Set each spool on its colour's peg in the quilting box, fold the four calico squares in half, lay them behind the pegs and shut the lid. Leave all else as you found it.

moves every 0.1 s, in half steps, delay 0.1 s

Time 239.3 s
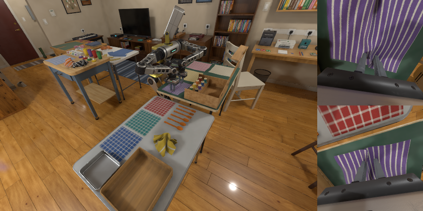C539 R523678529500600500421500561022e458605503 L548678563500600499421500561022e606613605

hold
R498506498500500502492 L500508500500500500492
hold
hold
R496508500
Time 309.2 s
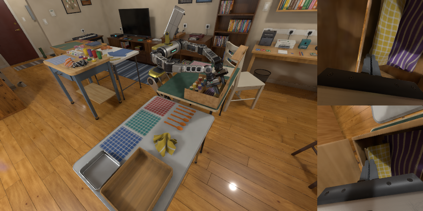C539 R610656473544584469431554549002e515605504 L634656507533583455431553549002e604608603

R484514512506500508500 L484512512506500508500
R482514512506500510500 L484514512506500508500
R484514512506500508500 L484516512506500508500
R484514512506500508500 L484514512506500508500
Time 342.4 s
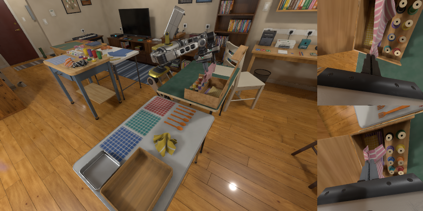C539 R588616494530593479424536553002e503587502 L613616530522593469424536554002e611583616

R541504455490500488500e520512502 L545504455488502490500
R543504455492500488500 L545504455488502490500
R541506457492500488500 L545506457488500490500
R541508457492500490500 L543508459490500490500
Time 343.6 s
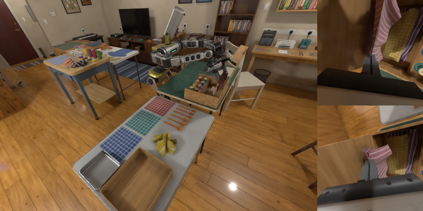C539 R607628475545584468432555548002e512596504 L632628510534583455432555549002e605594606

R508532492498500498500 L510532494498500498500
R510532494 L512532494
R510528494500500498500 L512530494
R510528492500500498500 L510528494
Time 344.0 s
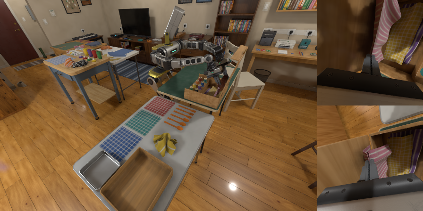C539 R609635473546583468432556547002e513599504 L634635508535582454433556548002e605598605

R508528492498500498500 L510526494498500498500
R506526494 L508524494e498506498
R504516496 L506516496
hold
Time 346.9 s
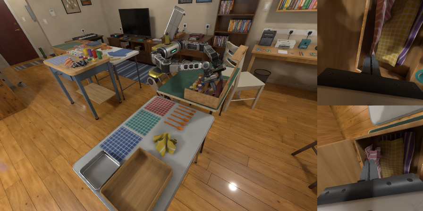C539 R604649477543585470431553549002e509605501 L629649512532584456431553549002e609603608

R492504506 L492504506502500502500
R496502502
hold
R500500500
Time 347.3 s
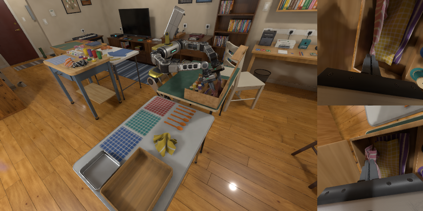C539 R602650478542586470430552549002e507605501 L627650513531585457430551550002e610603609

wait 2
R498494502 L496494502
R496486504502500502500 L494486504500500502500
R494482504 L494482506
R494482506 L494482506
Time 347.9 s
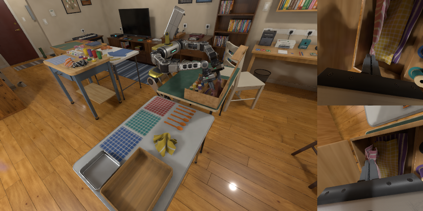C539 R601648479541586471429551550002e507604501 L626648514531585457430551550002e610603609

R492482506 L494484504502500502500
R494484504502500502500 L494484504
hold
R500498500
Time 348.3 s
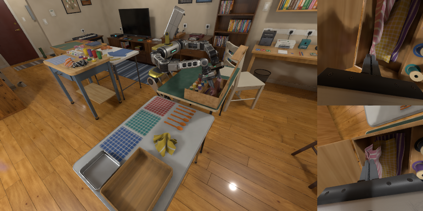C539 R600644480541587472429550550002e506603501 L624644515530586458429550550002e610601610

hold
hold
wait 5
R504500496498498500500 L500500498500498500500
R510500492498496498500 L502500498500496500500
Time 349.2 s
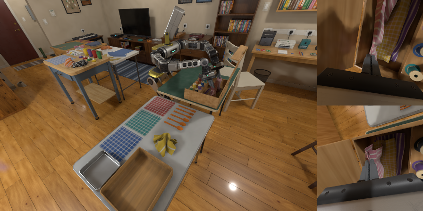C539 R600644480540587472429549550002e506602501 L625644515530586458429550550002e610601610

R516500490500494498500 L502500498500494498500
R518500490500492500500 L504500498498492498500
R518500490500492500500 L504500496498492498500
R518502488498494498500 L502502496500494500500
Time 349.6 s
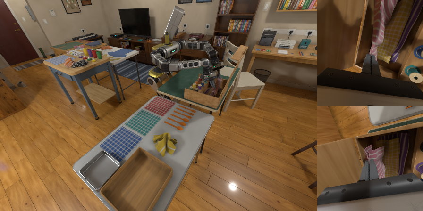C539 R603644478542587473427550547002e508603501 L625645514532585459428550547002e609601609

R518502488498494498500 L500502496500494500500
R516502490500494498500 L502502498500494498500
R514502492500494498500 L504504498500494498500
R510506494 L502506498
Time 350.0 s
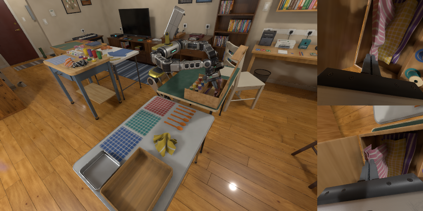C539 R607645475544586475426551543002e512604503 L625645513535585460426551544002e608601608

R502510498 L500510500
R494514502 L498510502
R490516504500502500500 L496512502500502500500
R492516506 L496512502
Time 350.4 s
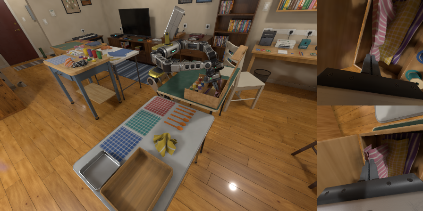C539 R607647475545586475425551542002e512605503 L626647513536585460425551542002e608602607

R494516506500502500500 L498512502500502500500e504498508
R494514504500502500500 L498512502
R494508502
hold
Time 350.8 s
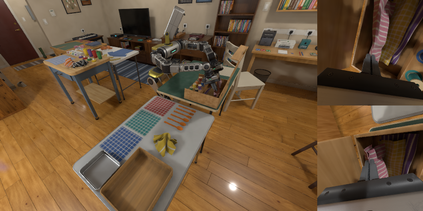C539 R606650476545586474426551543002e510606502 L625649514535585460426551544002e608602608

hold
hold
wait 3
R494498504500504502500 L500500502500504500500
R488496508500506502500 L500500502500506500500
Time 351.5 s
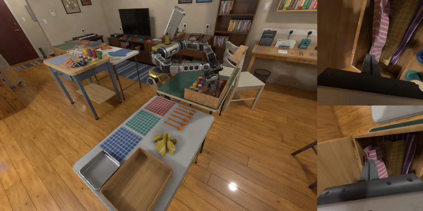C539 R605650476545586474426551543002e510606502 L625649514535585460426551544002e608602608

R486494510500506500500 L500500502500506502500
R484494512500506500500 L496500500500508502500
R482494512500508502500 L496500502500508500500
R482494512502508502500 L498500502500508500500
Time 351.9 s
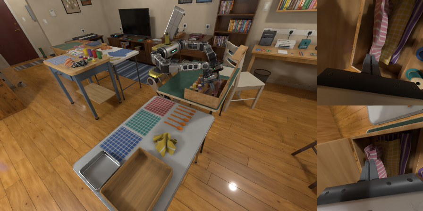C539 R603649478543586472428551547002e507605501 L625649514532585458428551547002e610602609

R484494512502508500500 L500500502500508502500
R484494512500508500500 L498502502500508502500
R486498510500506502500 L498504502500506500500
R490504508500504502500 L498506500502504500500
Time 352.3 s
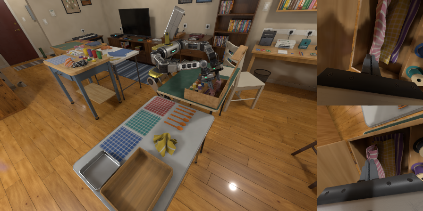C539 R599648481541586470430550551002e505604500 L624649515529585457430550551002e611603611

R496514502 L502508500
R500520500 L502510498500502500500
R502520498 L504512498
R504520498 L504512498
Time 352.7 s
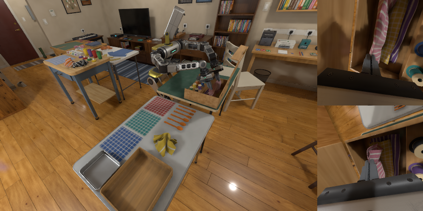C539 R598650482539587470431550552002e504605500 L624651514528586457431550553002e611604611

R506520496 L504510496
R508518494 L506510494500498500500
R508518494 L508512494
R510518494 L508512494
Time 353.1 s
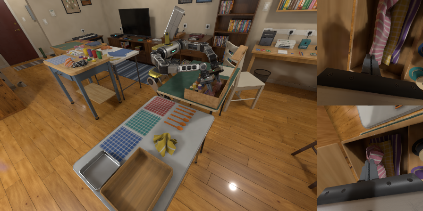C539 R599654481539587470431550552002e505607500 L625653514528585456432550553002e610605610

R510516494 L508510496
R508514494 L506506496
R504508496 L502504498
L500502498
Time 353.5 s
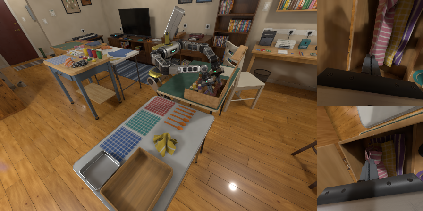C539 R601658480539587470431550552002e507608501 L627656513529586457431550553002e609607609

hold
hold
hold
hold
R498502502502498502500 L496502502502500502500
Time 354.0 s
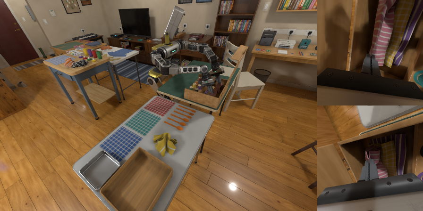C539 R601658479539587470431550552002e507608501 L627656513529585457431550553002e609607608

R494504504504498504500 L494506506504498504500
R492506506506500504500 L492510508504498506500
R490508508506500506500 L490510508504500508500
R490510508506500508500 L488510508506500508500
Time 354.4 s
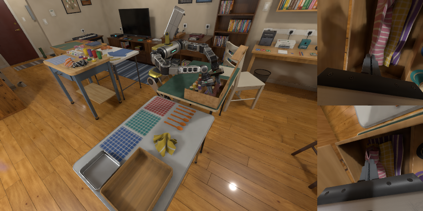C539 R600659480537589473429546553002e507609501 L626657514526587459429546553002e609607608

R490508508506498508500 L488510508506500506500
R490508506506498508500 L488512508506500506500
R490508506504500508500 L488512510506498508500
R490510508504500506500 L488510508506498508500
